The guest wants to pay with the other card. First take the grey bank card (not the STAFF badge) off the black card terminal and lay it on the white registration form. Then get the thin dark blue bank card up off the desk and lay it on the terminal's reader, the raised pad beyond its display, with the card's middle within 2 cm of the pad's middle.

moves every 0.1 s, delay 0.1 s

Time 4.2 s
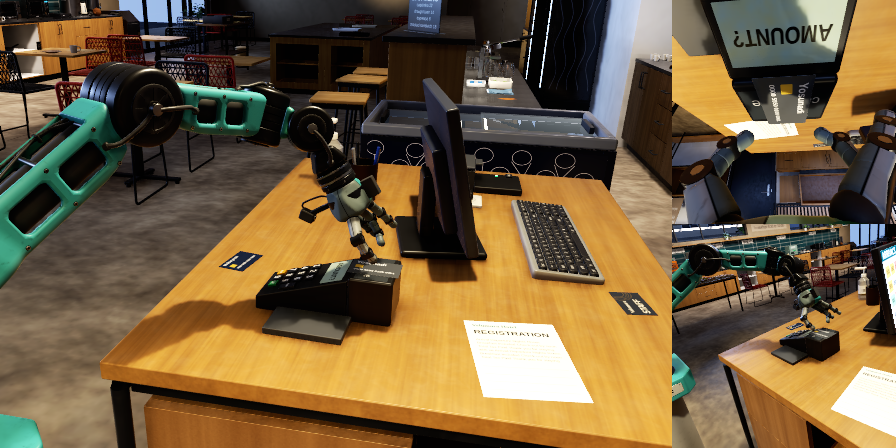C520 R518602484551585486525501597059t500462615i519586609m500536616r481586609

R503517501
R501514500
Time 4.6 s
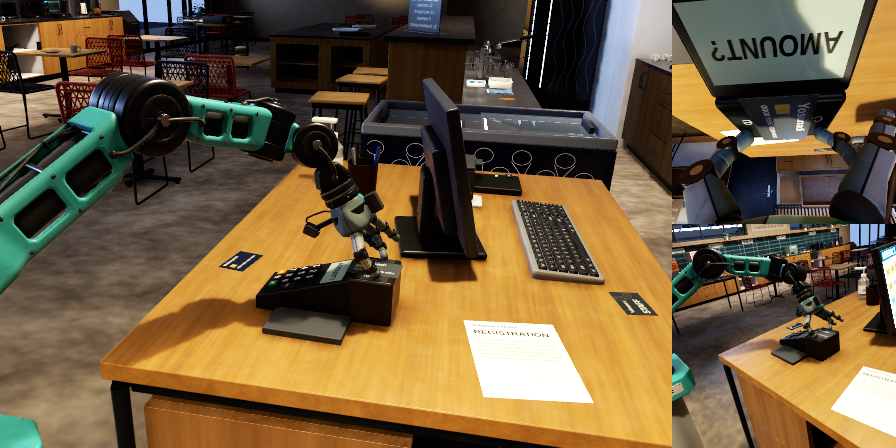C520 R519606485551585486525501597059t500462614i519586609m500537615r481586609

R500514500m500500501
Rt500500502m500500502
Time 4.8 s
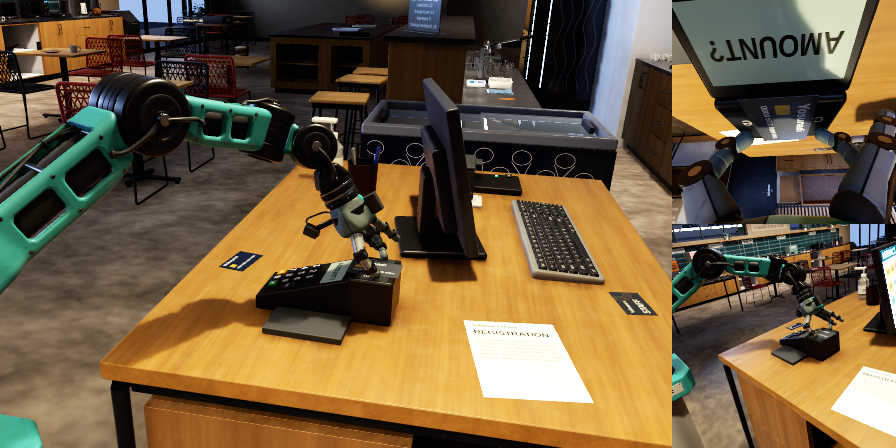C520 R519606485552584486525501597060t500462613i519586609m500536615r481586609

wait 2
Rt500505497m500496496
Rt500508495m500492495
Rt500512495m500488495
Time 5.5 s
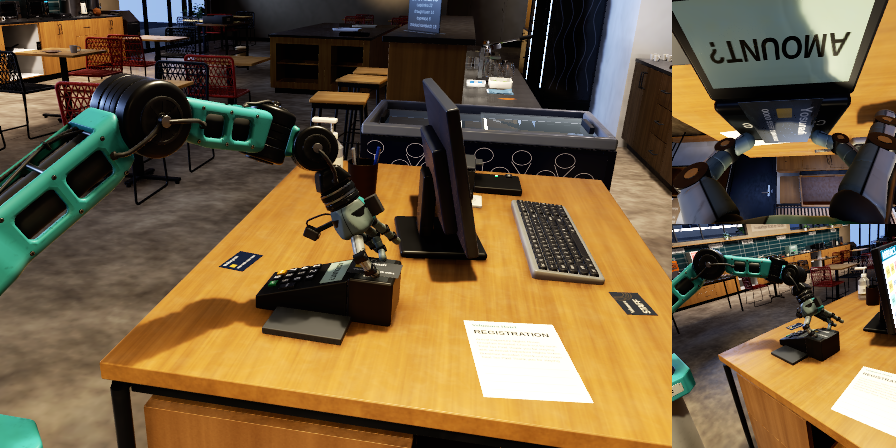C520 R519607484551585486525501597047t500467608i519586609m500529609r481586609

Rt500510498i500495504m500486495r500495504
Rt500512496i500495504m500484493r500495504
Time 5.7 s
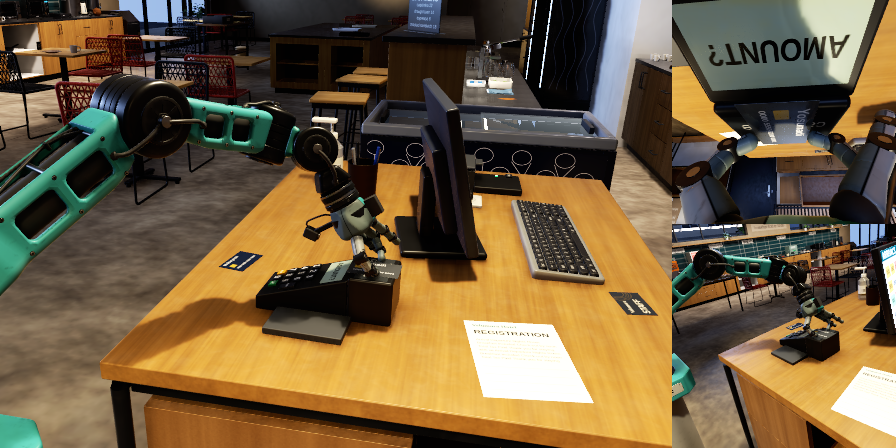C520 R519607484551585486525501597046t500467608i519585609m500528609r481585609

Ri500495504r500495504
R499506500i500495504r500495504
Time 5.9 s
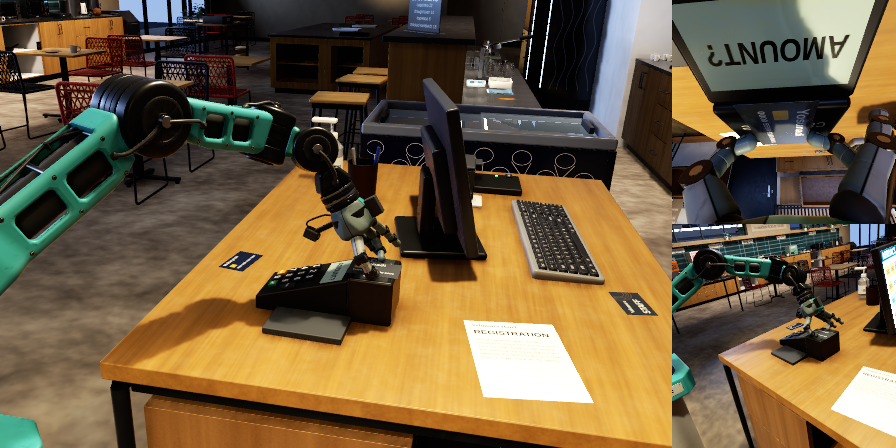C520 R519608484551585486525501597047t500466607i519582612m500528608r481582612

R499501500i500495504r500495504
R498496500i500494504r500494504
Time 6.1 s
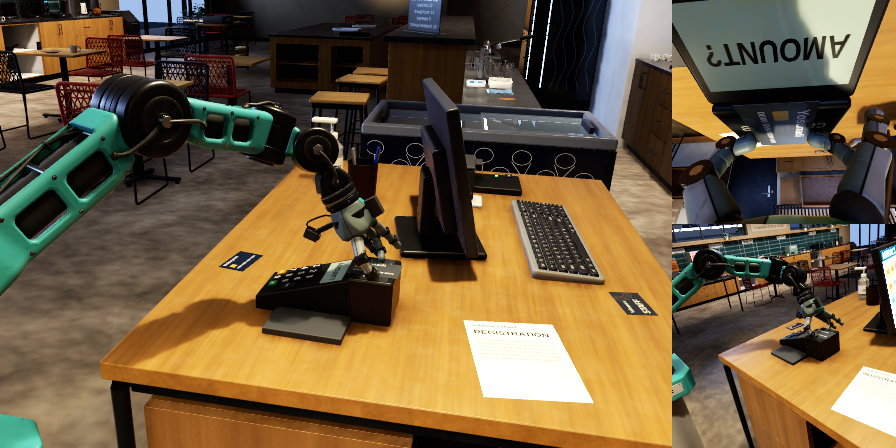C520 R519608484551585486525501597047t500467607i519579614m500528608r481579614

R498492499
R497488498i500494504m500483494r500494504
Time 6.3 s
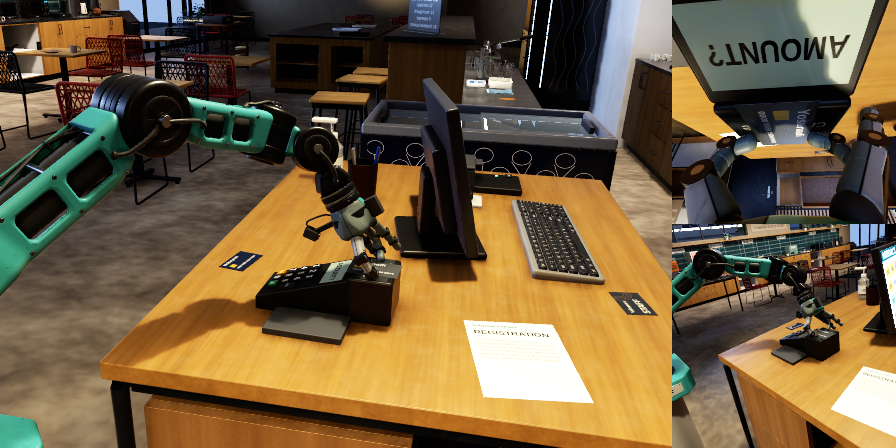C520 R519607484551585486525501597046t500467608i519576617m500528609r481576617

R497487498i500494503r500494503
R497490498
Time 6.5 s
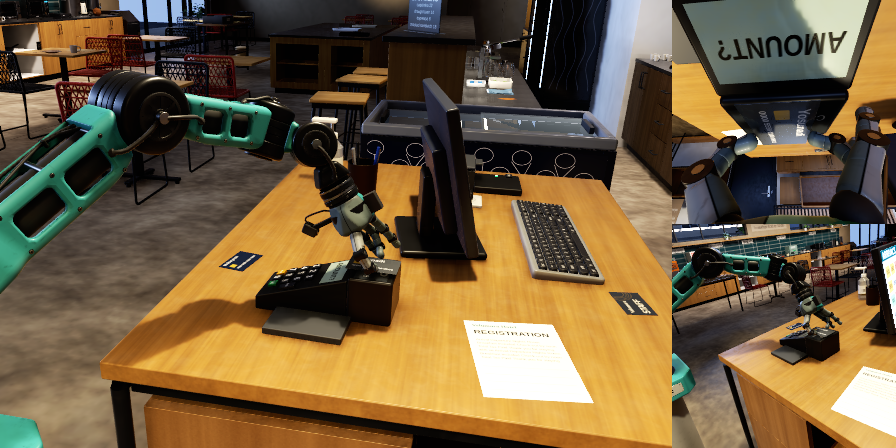C520 R518604484551585486525501597046t500467608i519573618m500529609r481573618

R499495499
Ri500496502r500496502
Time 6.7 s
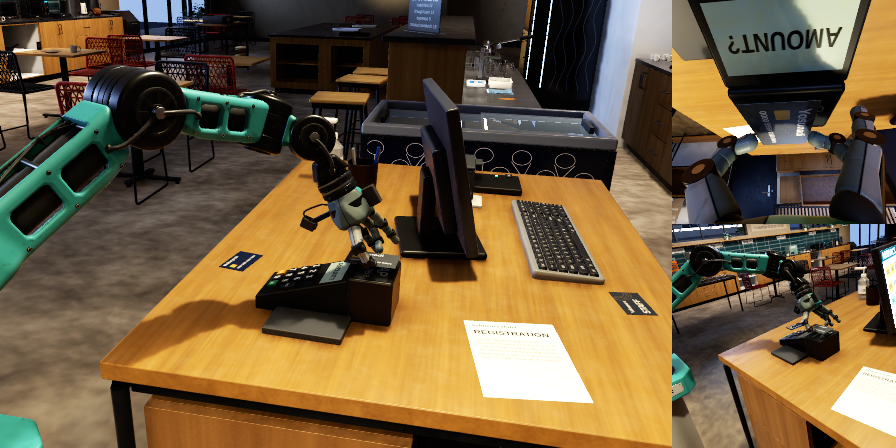C520 R517602484551585486525501597046t500467608i519570620m500529609r481570620

R500500500
hold
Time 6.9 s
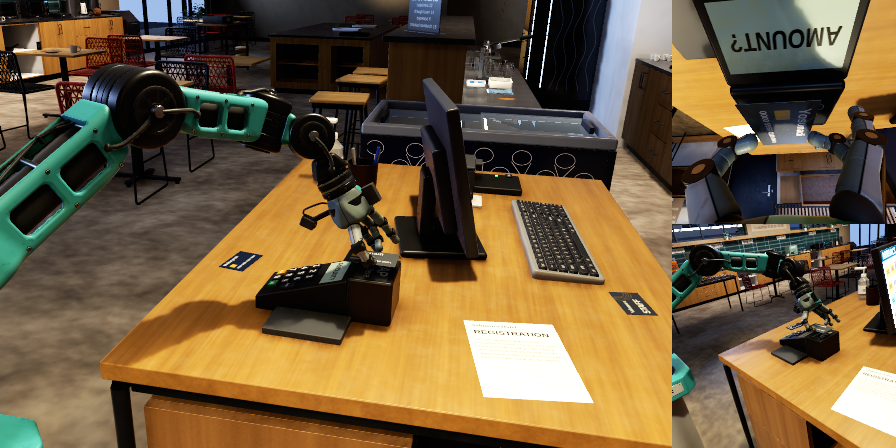C520 R517602484551585486525501597046t500467608i519568621m500529609r481568621

hold
Ri500510495r500510495
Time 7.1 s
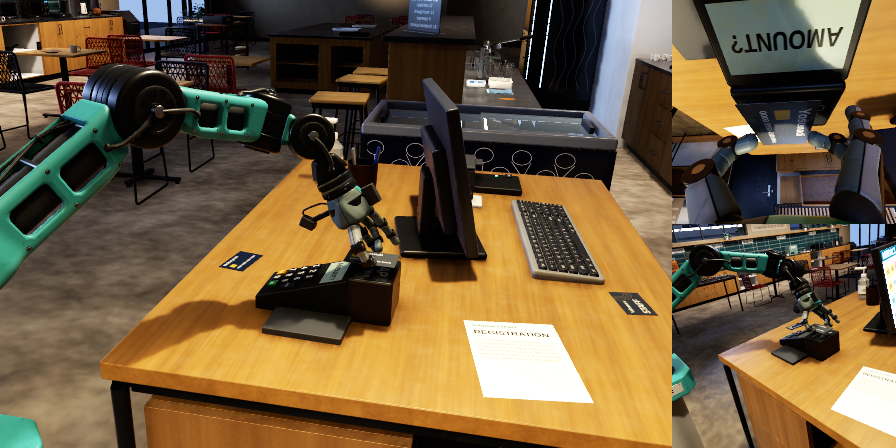C520 R517602483551585486525501597046t500467608i519566622m500529609r481566622

Ri500510495r500510495
Ri500510494r500510494
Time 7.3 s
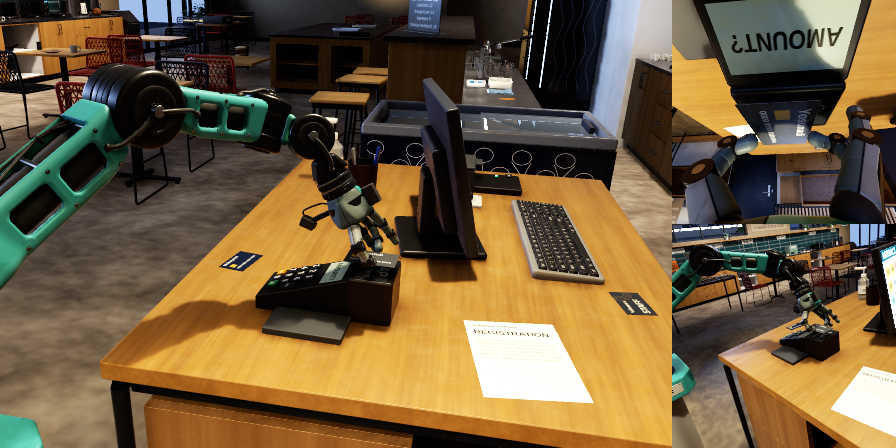C520 R517602483551585486525501597046t500467608i519571620m500529609r481571620

Ri500509494r500508494
Ri500508494r500508494
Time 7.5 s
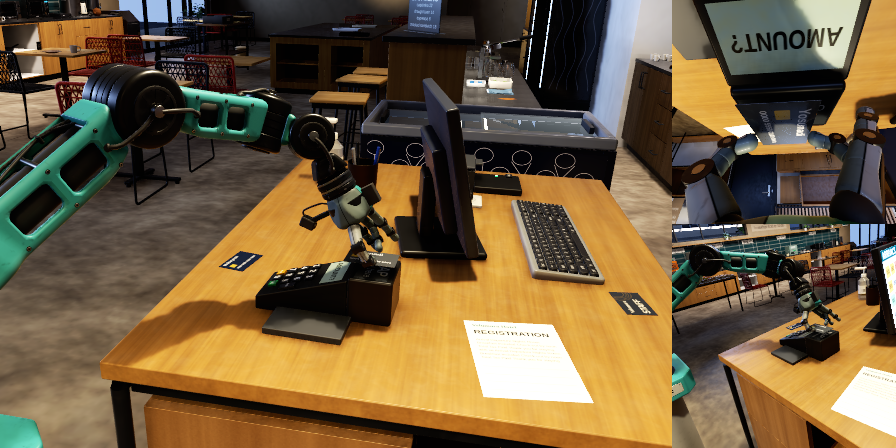C520 R517602483551585486525501597046t500467608i519576617m500529609r481576617

Ri500508494r500509493
Ri500506495r500508493
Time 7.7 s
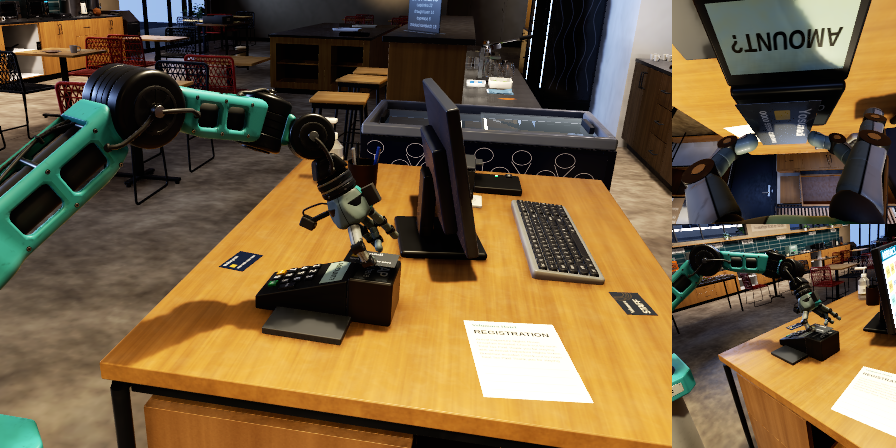C520 R517602483551585486525501597046t500467608i519582612m500529609r481582612

Ri500505495
hold
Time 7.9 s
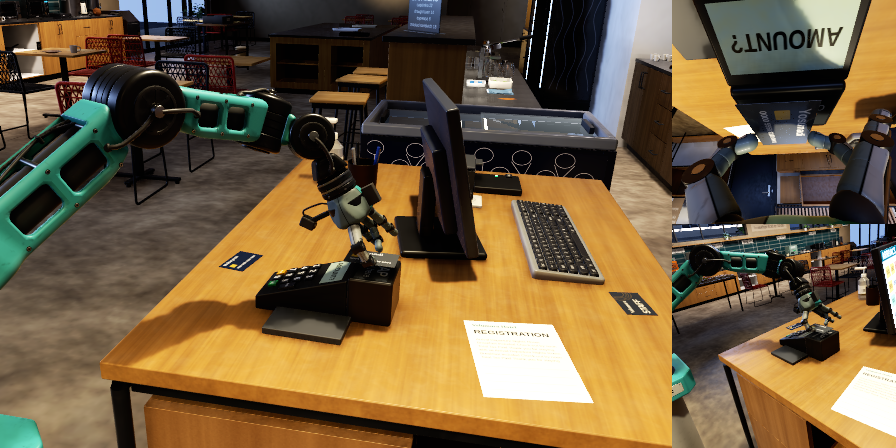C520 R517602483551585486525501597046t500467608i519585610m500529609r481586609

hold
R504490498
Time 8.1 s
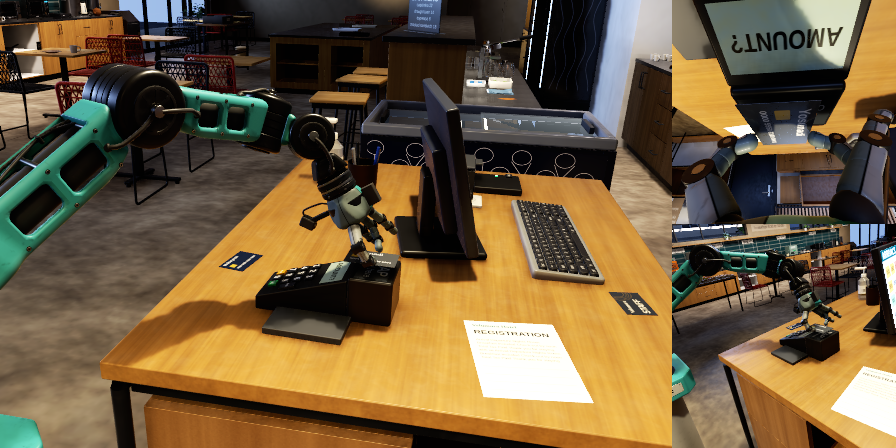C520 R517602483551585486525501597046t500467608i519584610m500529609r481587608

R509481494500499500500
R519479486501499501500
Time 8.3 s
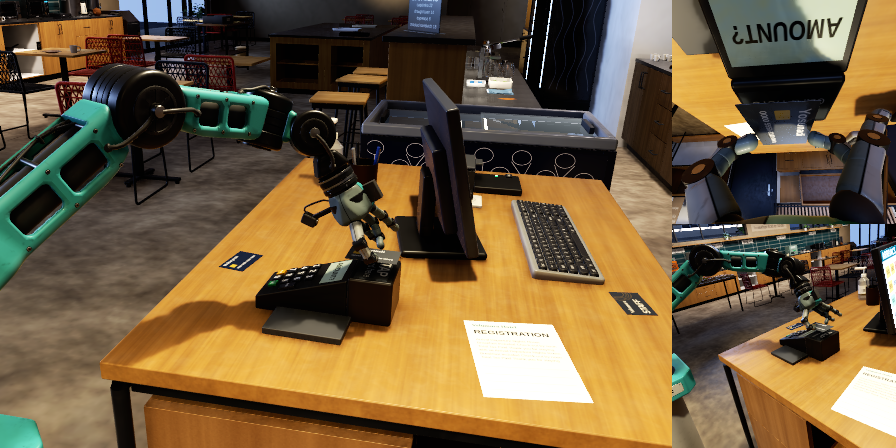C520 R519599483551585486525501597046t500467608i519584611m500529609r481587607

R530483480501499501500
R540491473502498501500
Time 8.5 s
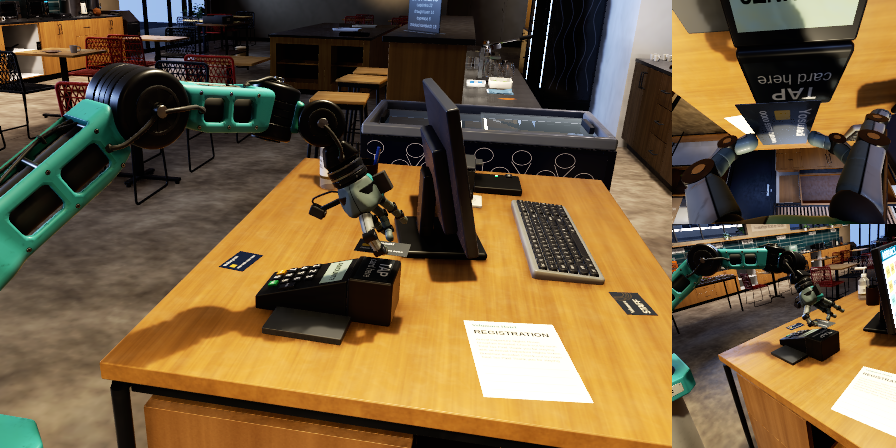C520 R525594478550585487524500597046t500467608i519584611m500529609r481587607

R545500470502496501500
R547508467502495500500
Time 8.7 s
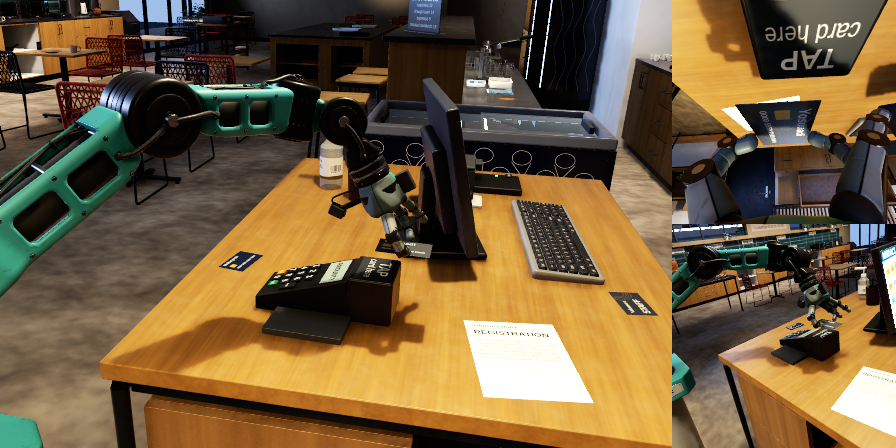C520 R534594471550586490521499598046t500467608i519584611m500529609r481587607

R545515469502494500500
R543521470503493499500
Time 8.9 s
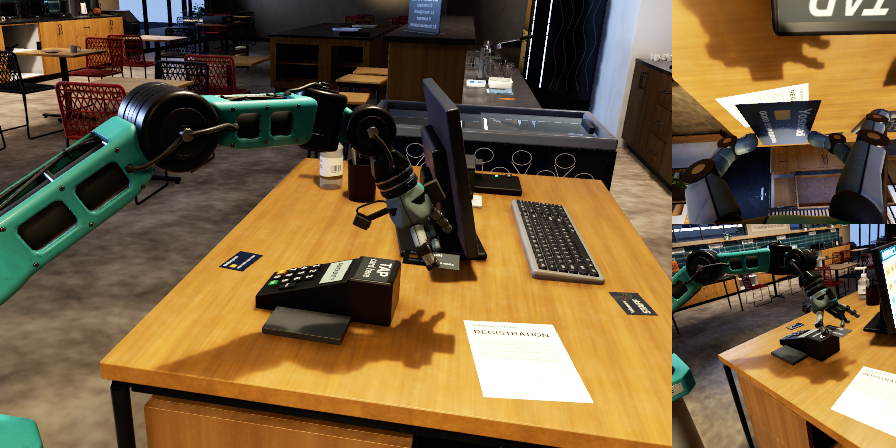C520 R542596466550586492518498598046t500467608i519584611m500529609r481587607

R542526472503493499500
R538529474502494499500
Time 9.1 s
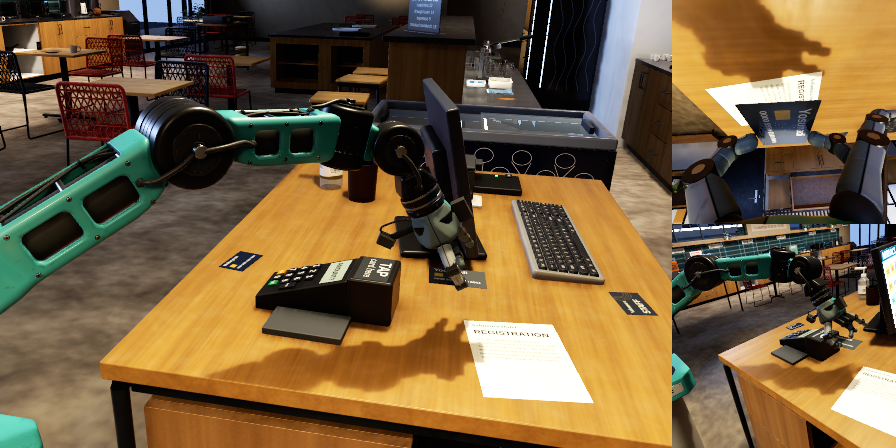C520 R551601460551586497513496599046t500467608i519584611m500529609r481587607

R534532477502495498500
R528531481502496498500
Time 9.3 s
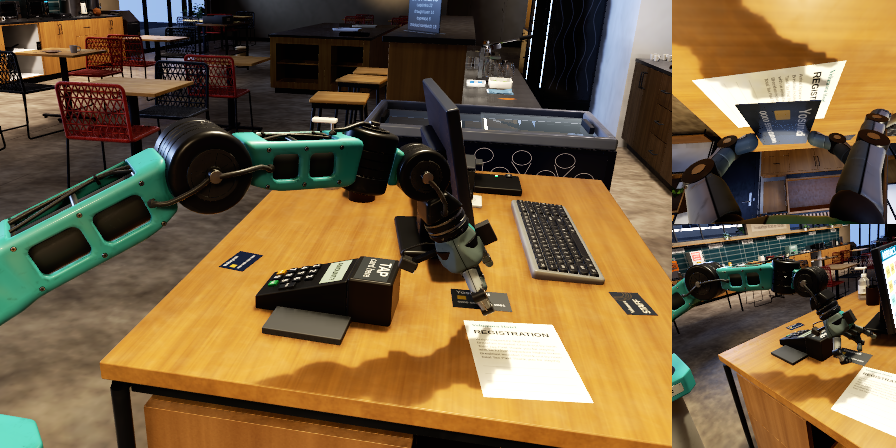C520 R560609453552585500508495600046t500467608i519584611m500529609r481587607

R523531484501497498500
R517529489
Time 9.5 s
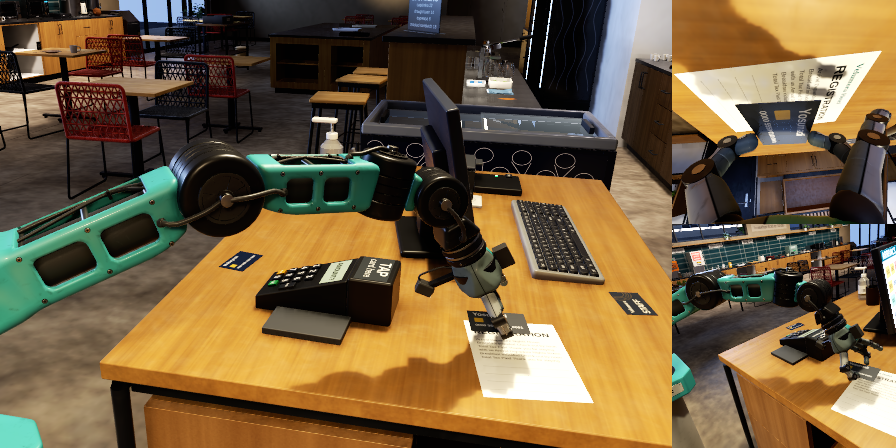C520 R565616449553585502506494600046t500467608i519584611m500529609r481587607

R512526492
R507522495
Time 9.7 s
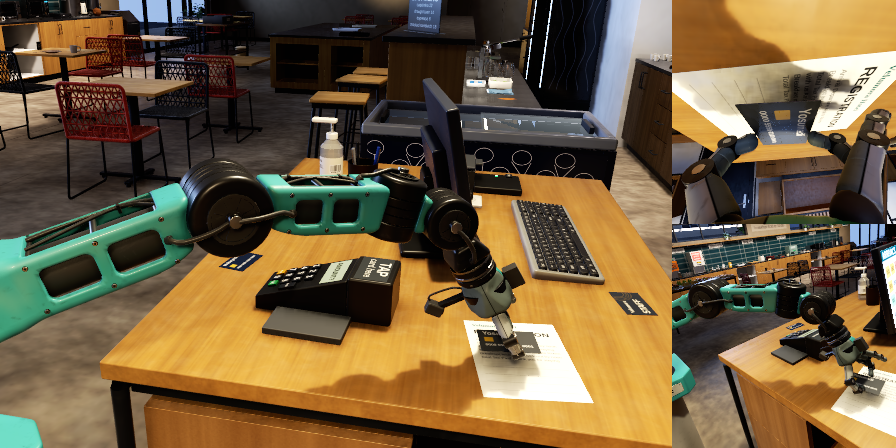C520 R568621448553584502505494600046t500467608i519584611m500529609r481587607

R504517497
R502513499
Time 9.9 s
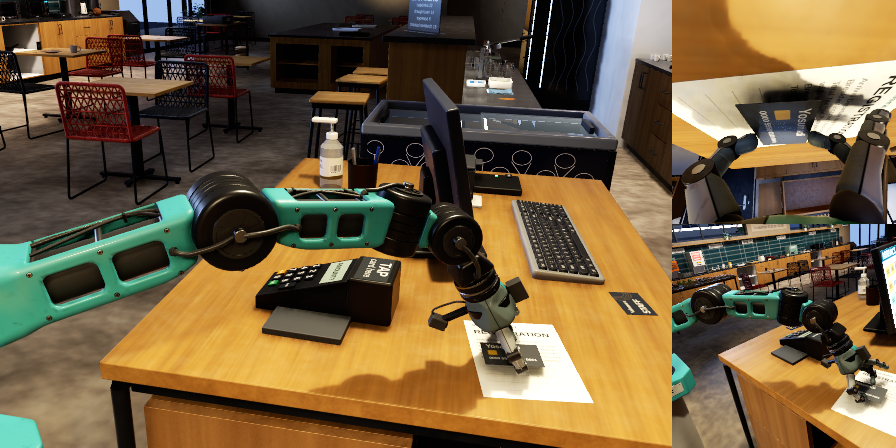C520 R569625447554584502505494600046t500467608i519584611m500529609r481587607

R501509500
R500505500
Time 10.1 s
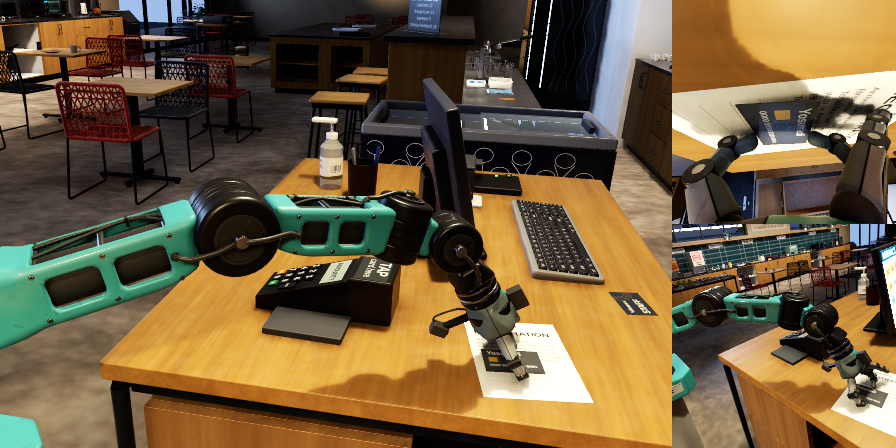C520 R569627447554584503505494600046t500467608i519584610m500529609r481587607

Ri500503497m500486495
R499504500m500489497
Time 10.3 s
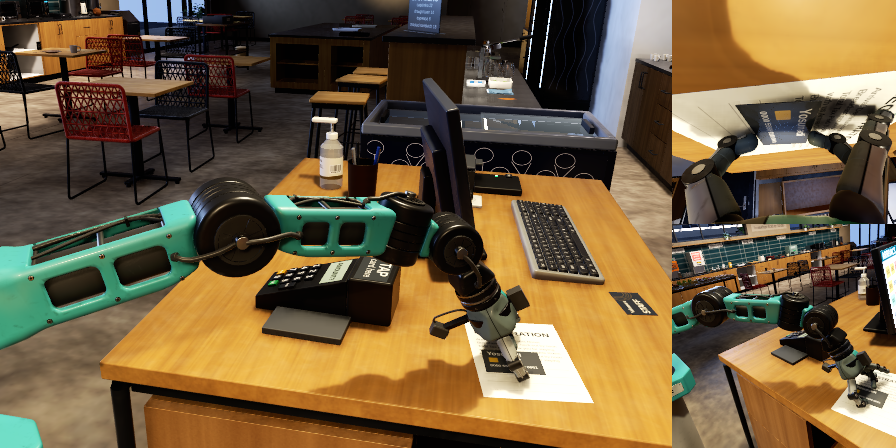C520 R569627447554584503505493600046t500468608i519585610m500529609r481587607

Ri500503497
Ri500503497m500488496
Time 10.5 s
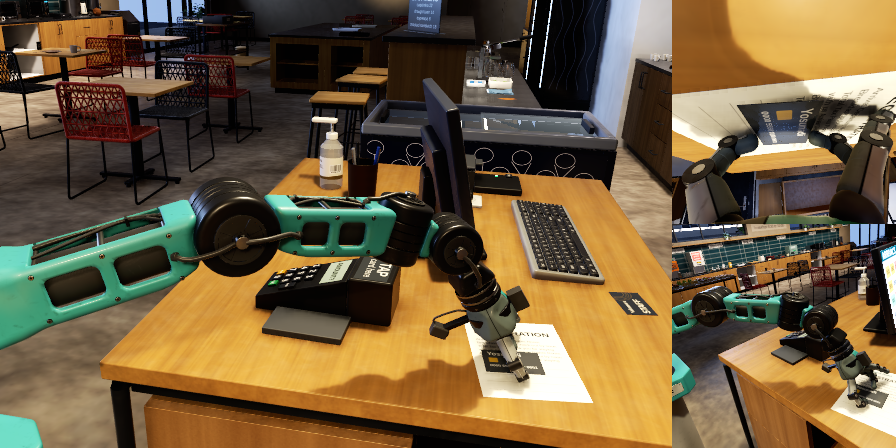C520 R569627447554584503505493600046t500469607i519586609m500530610r481587607

Ri500503497m500486495
hold
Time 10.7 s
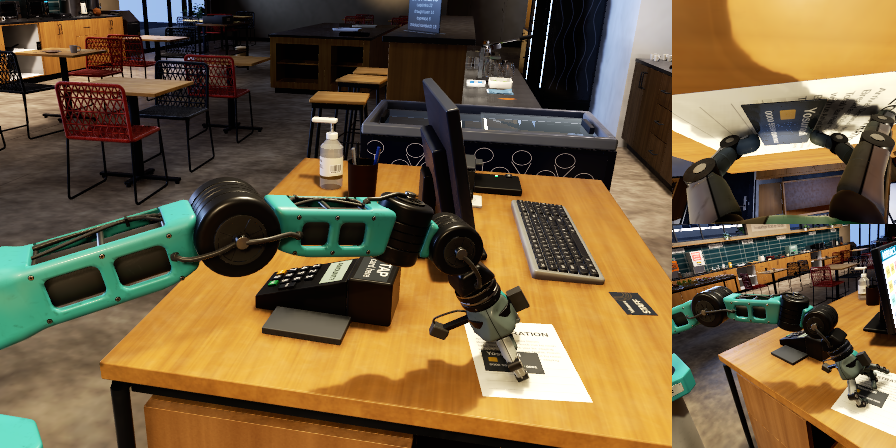C520 R569627447554584503505493600046t500470607i519587608m500531610r481587607

Rt500507498i500501499m500489496
R499502501t500502499m500496499
R499501501t500499500i500500501m500500501
R499500501m500501501
Rt500498500m500501502
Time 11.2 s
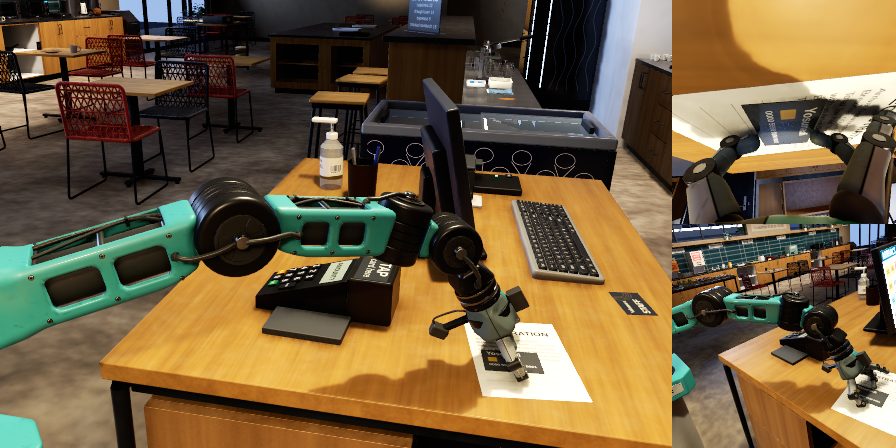C520 R569627447554584503505493600047t500470607i519587608m500531611r481587607

R500498500t500498500m500502502
R500496500t500496502i500504496m500504504
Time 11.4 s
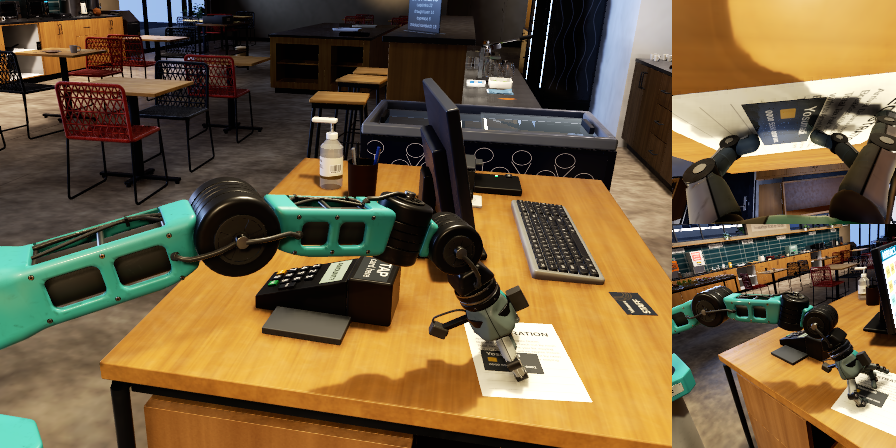C520 R569627447554584503506493600048t500469607i519587608m500532612r481587607

R500492500t500493507i500500501m500505506
R500488500t500494507m500504504r500499501
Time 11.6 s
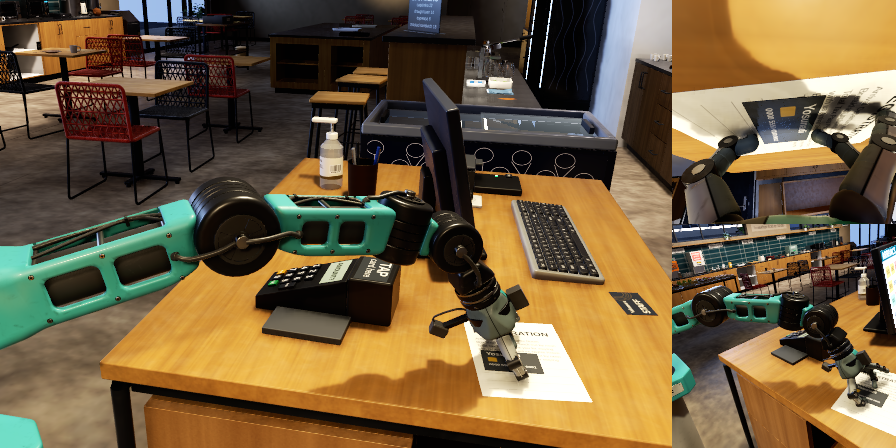C520 R569626447554584502505494600052t500467608i519588607m500535614r481587607

R497481502t500496505m500501501
R492475506500499500500t500499502
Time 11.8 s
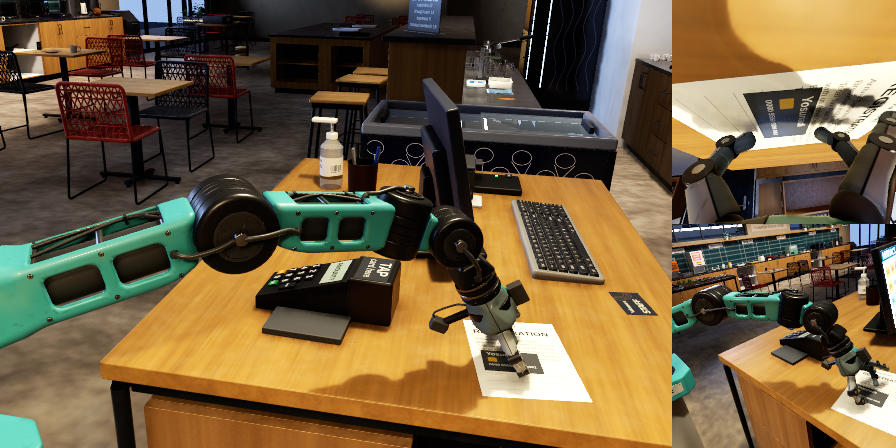C520 R569623447554584502505494600060t500463613i519587608m500537617r481587607

R483470512500497501500
R475468518499495502500
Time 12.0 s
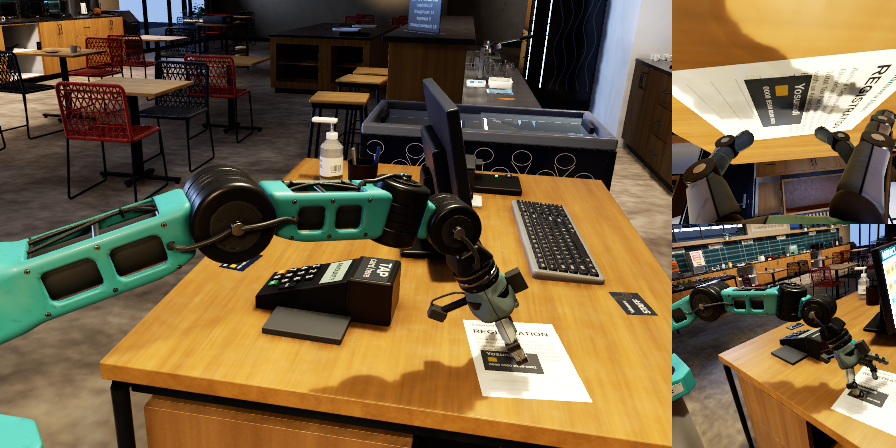C520 R567619448554584503505494600060t500462614i519585609m500537616r481586608

R467469524498493503500t500499500
R462472527498491505500t500499500
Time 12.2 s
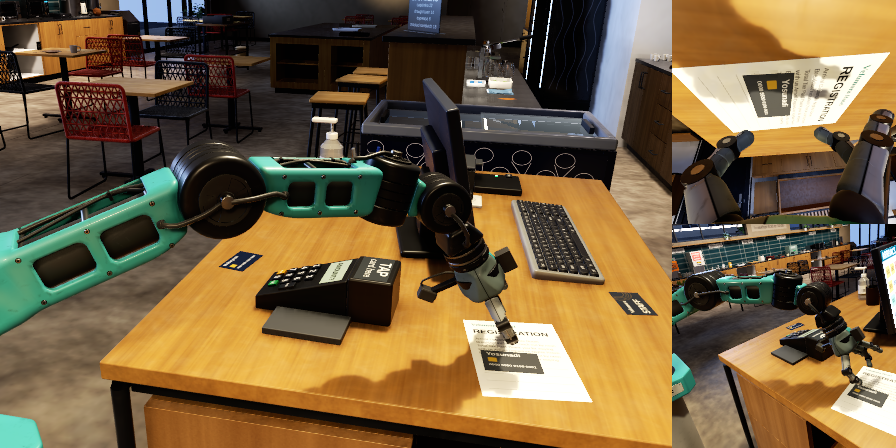C520 R562612452553585504501494600059t500462615i519585610m500537616r481586608

R459475530497489505500
R458479530497488506500
